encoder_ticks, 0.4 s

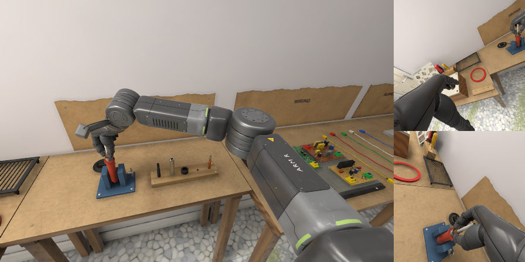R joints 98 23 -87 75 73 -59 29, 642 -41 168, 4 2 -100, 89 46 4, 8, tips 14 36 124, 24 58 125, 6 59 126, -10 43 56, -22 42 51. L joints 32 108 12 108 107 -86 21, 357 431 392, 0 0 -100, -100 0 0, 96, tips 15 12 123, 21 -106 124, 4 -106 125, -13 -107 122, -28 -104 102. Torso joints 230. Base. Head -31 28. Camera 122 -45 558, 71 -45 -54, -51 -86 5
3162,2311,1055,2903,2877,1380,2381,8,14,36,124,24,58,125,6,59,126,-10,43,56,-22,42,51,2413,3275,2187,3275,3266,1074,2285,96,15,12,123,21,-106,124,4,-106,125,-13,-107,122,-28,-104,102,230,0,0,2048,1697,2367

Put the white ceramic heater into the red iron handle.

3181,2292,1062,2874,2901,1341,2367,15,14,33,124,24,61,125,6,62,125,-10,43,56,-22,42,50,2414,3275,2187,3275,3266,1074,2285,96,15,12,123,21,-106,124,4,-106,125,-13,-107,122,-28,-104,102,230,0,0,2048,1698,2367
